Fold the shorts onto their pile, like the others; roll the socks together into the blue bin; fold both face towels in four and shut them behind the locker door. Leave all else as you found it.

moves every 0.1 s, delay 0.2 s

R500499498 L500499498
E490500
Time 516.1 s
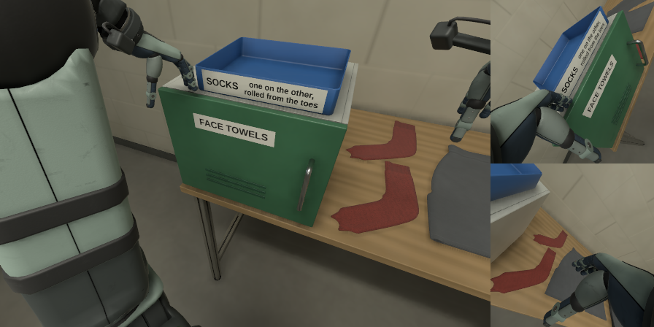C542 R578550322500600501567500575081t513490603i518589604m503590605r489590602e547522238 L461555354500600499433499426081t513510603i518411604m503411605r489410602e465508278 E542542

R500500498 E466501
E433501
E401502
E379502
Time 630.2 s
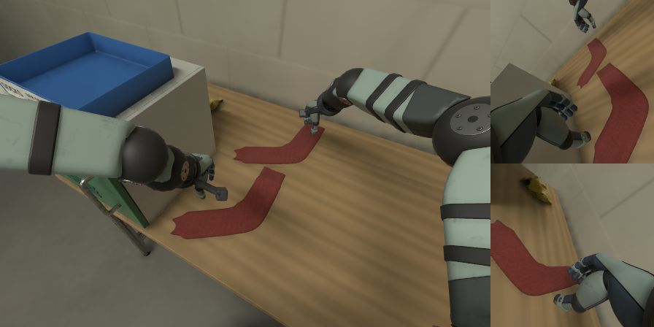C549 R546618386500600500491500600039t512514605i518565605m503566605r489566602e566548296 L473613325500600500483500402040t512487605i518435605m503434605r489434602e421520275 E500549

hold
R500500498
hold
R499501499t500499500r500501500
R496507502
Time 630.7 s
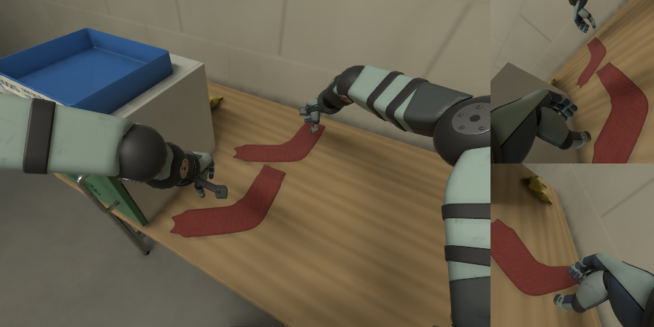C549 R546617387500600500491500600039t512514605i518565605m503566605r489566602e566549296 L473611325500600500483500402040t512487605i518435605m503434605r489434602e421521274 E500549

R493514505i500501500m500501500
R490522508t500499500r500501500
R488528511t500498500i500502500m500502500r500502500
R487532511
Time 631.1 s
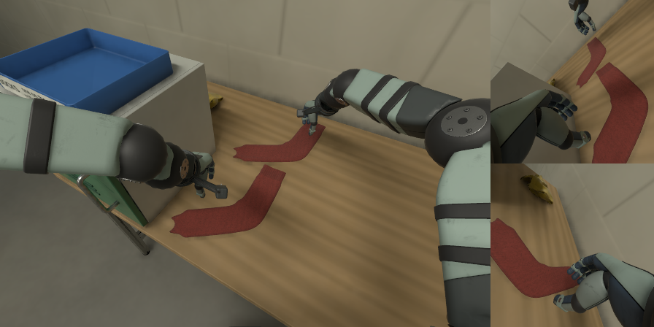C549 R545620388500600500491500600040t512513605i518565605m503566605r489566602e564551298 L473612325500600500483500402040t512487605i518435605m503434605r489434602e421521274 E500549

R488532510i500502500
R491530507t500499500m500501500r500501500
R494528504t500499500m500501500
R497526501501499500500
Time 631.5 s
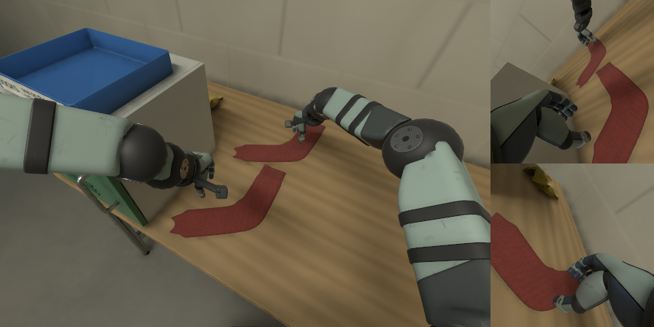C549 R540634393500600499491501600043t512511605i518567605m503567605r489568602e557563302 L473612325500600500483500402040t512487605i518435605m503434605r489434602e421521274 E500549

R499524499
R501520499
R500517498
R500514498
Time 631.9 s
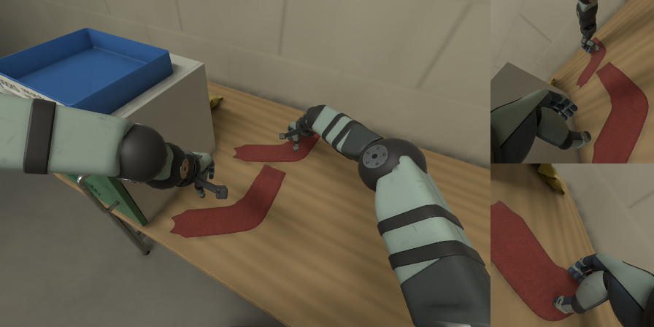C549 R538646395500600500490500600045t512511605i518568605m503568605r489568602e553573304 L473612325500600500483500402040t512487605i518435605m503434605r489434602e421521274 E500549

R500511498
R500508498
R500505497
R500503497
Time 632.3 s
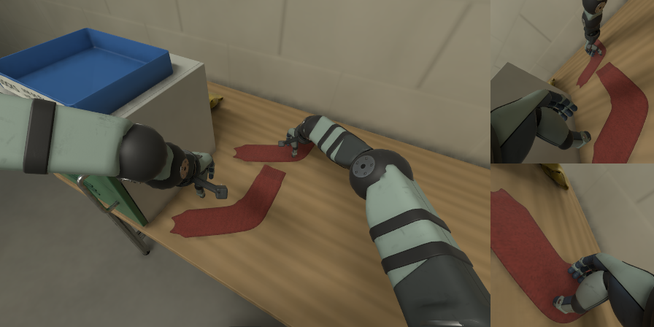C549 R538652395500600500490500600045t512511605i518568605m503568605r489568602e552579304 L473612325500600500483500402040t512487605i518435605m503434605r489434602e421521274 E500549

Rt501499500
hold
Ri499501501m500501501
hold
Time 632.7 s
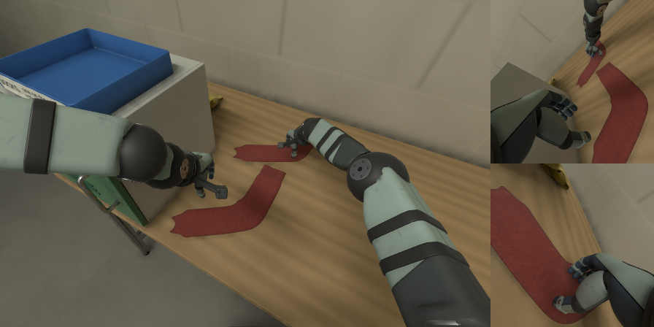C549 R538653396500600501490499600045t512510604i518568605m503568605r489568602e551580305 L473612325500600500483500402040t512487605i518435605m503434605r489434602e421521274 E500549

Rm500502501
Ri500502500
R503503498
R506503499
R511503501m500502500
R516504503
R519503502i500501499
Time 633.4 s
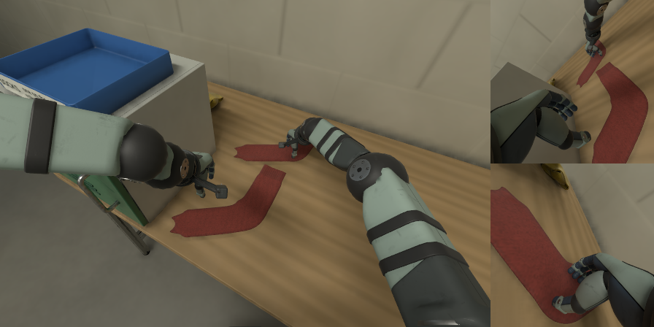C549 R539653396500600501490499600046t513510605i518569606m503568605r489568602e551581305 L473612325500600500483500402040t512487605i518435605m503434605r489434602e421521274 E500549

R521503500
R522503498
R521503494499501500500
R520503491t499500500
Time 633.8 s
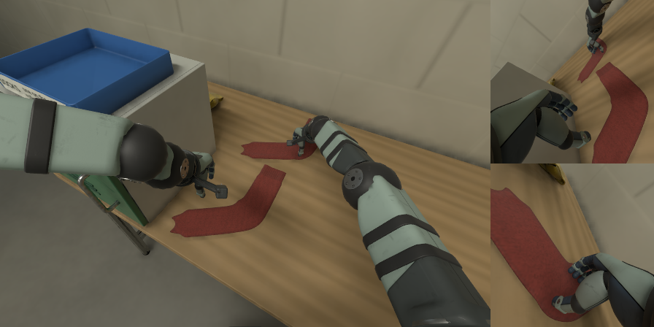C549 R546653398500600501490499599047t513510605i518569605m504569605r489568602e551587304 L473612325500600500483500402040t512487605i518435605m503434605r489434602e421521274 E500549

R520503489
R520503488i500499501
R519503487t498499500
R519503486m499500501
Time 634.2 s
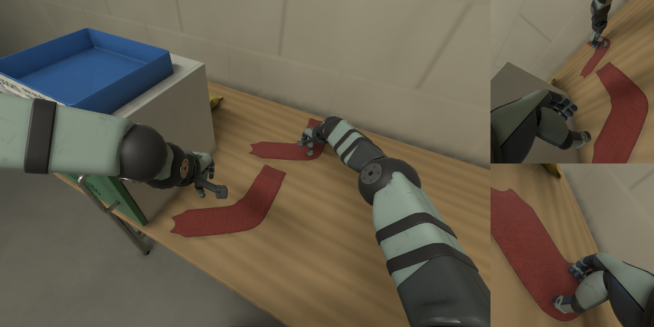C549 R554653397500600501491499600047t514510604i518570605m504570605r489568602e559582304 L473612325500600500483500402040t512487605i518435605m503434605r489434602e421521274 E500549

R520503486
R521503487m500499501
R521503487i500499500m500499501
R520503486i500499500
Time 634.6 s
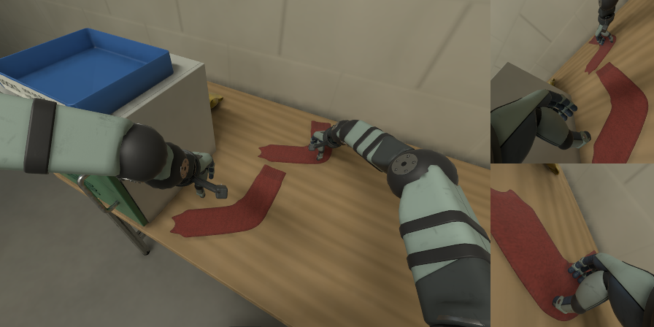C549 R561653392500600501491499600047t512510604i518569606m503570605r489568602e568576302 L473612325500600500483500402040t512487605i518435605m503434605r489434602e421521274 E500549

R520504486
R519504487
R519504487m500499500
R520503486t500499500
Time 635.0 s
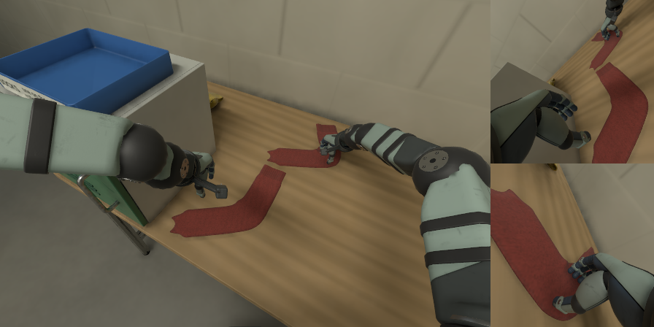C549 R570653388500600501491499600046t512510604i518569606m503569606r489568602e577572299 L473612325500600500483500402040t512487605i518435605m503434605r489434602e421521274 E500549

R520503486
R519503486
R518503486i499499499
R519503486m499500500
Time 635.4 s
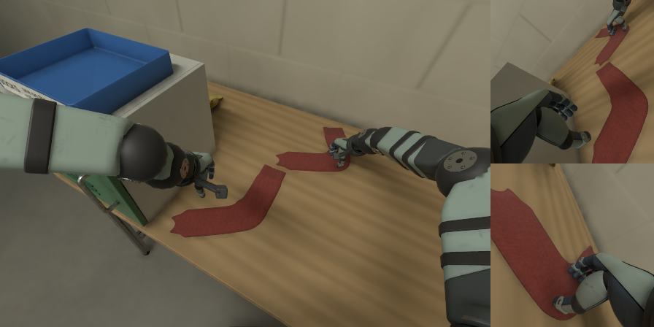C549 R577653384500600501491499600046t512510604i518569606m504569605r489568602e581570297 L473612325500600500483500402040t512487605i518435605m503434605r489434602e421521274 E500549

R519503487
R518503487t500499500
R518503486
R518503486t500499500i501500501
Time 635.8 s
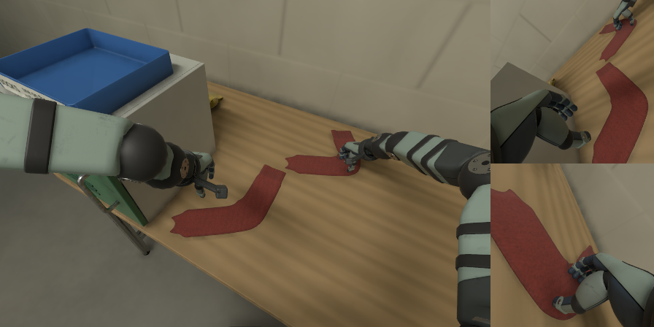C549 R584653379500600501491499600045t512510604i517568605m503568605r489568602e587568293 L473612325500600500483500402040t512487605i518435605m503434605r489434602e421521274 E500549

R519503486
R517503486t500499500i501500501m500500501
R516503487
R514503488
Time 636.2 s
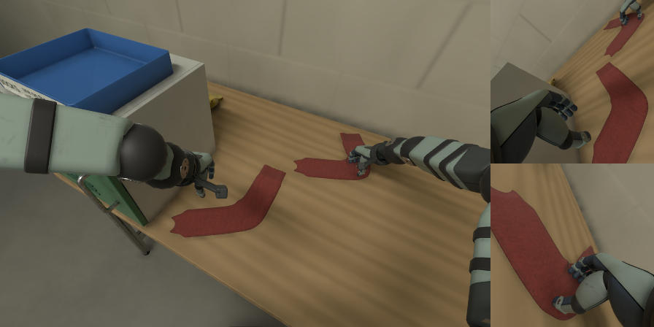C549 R592653375500600501491499600046t513510604i518568605m503568605r489568602e592567290 L473612325500600500483500402040t512487605i518435605m503434605r489434602e421521274 E500549

R510503490
R506503493
R503503496i500500499
hold
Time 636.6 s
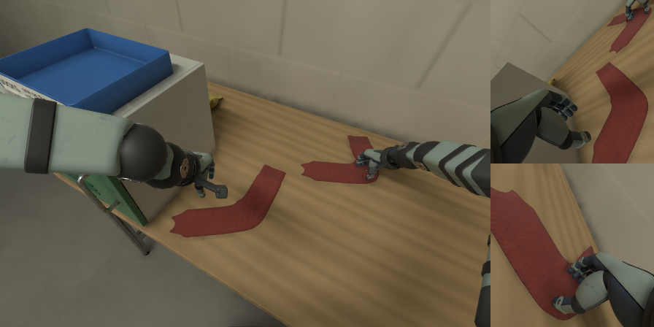C549 R597653371500600501491499600046t513510604i518569606m503569605r489568602e596566287 L473612325500600500483500402040t512487605i518435605m503434605r489434602e421521274 E500549

hold
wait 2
R501500497
R501496497
R500491497
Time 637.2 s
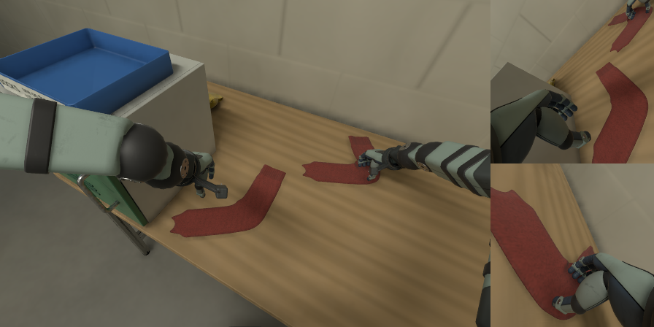C549 R598653371500600501491499600046t513510604i518568605m503568605r489568602e596566287 L473612325500600500483500402040t512487605i518435605m503434605r489434602e421521274 E500549

R499486498499499500500i500501501m501501500r500502500
R498486499500496500500m500501499
R497489499501493499500t500499500i500501500m500502499
R496492499501490498500t500498500i500502500m500502500r500502500
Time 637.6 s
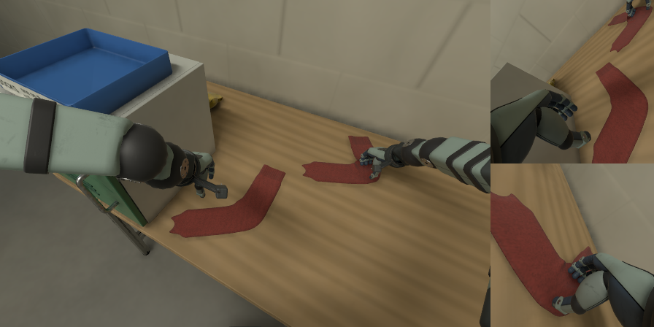C549 R598650370500600500489500599047t513509604i518569605m503569606r489569602e596563285 L473612325500600500483500402040t512487605i518435605m503434605r489434602e421521274 E500549

R494493499501487498500
R492494498501485498500t500496500i500503500m500503500r501503500
R490494498501485498500t500498500i500501500m500501500r501501500
R489495498501485498500t500496500i500504500m500504500r500504500
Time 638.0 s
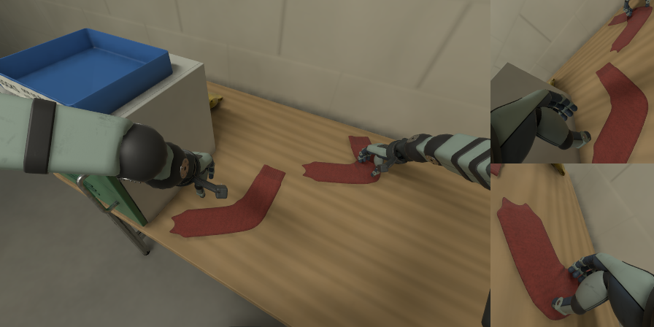C549 R596647370503600501473499596051t512508604i518571605m503571606r489571602e596562285 L473612325500600500483500402040t512487605i518435605m503434605r489434602e421521274 E500549

R489496498500485498500t500499500i500502500m500501500r500502500
R488497498500485498500t500496500i500504500m500505500r500505500
R488497498501485498500t500498500i500501500m500502500r500501500
R490498498501485498500t500495500i500504500m500505500r500504500
